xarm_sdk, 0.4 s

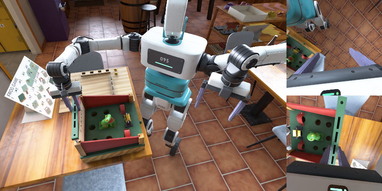R 533 -320 275, 0 -1 -100, 70 -72 0, 27. L 319 304 419, 0 0 -100, 0 100 0, 128. Base. Camera 826 232 939, -61 -32 -73, -48 88 2
right.set_servo_cartesian([533.0, -319.6, 275.0, 179.9, 0.3, 44.4])
right.set_gripper_position(182)
left.set_servo_cartesian([319.0, 304.4, 418.6, 180.0, 0.0, 180.0])
left.set_gripper_position(850)
base.move(0.0, 0.0, 0.0)

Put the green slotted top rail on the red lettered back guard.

right.set_servo_cartesian([533.9, -317.8, 264.4, 180.0, -0.1, 43.4])
right.set_gripper_position(2)
left.set_servo_cartesian([318.8, 304.0, 418.8, 180.0, 0.0, 180.0])
base.move(-0.1, 0.1, 0.0)
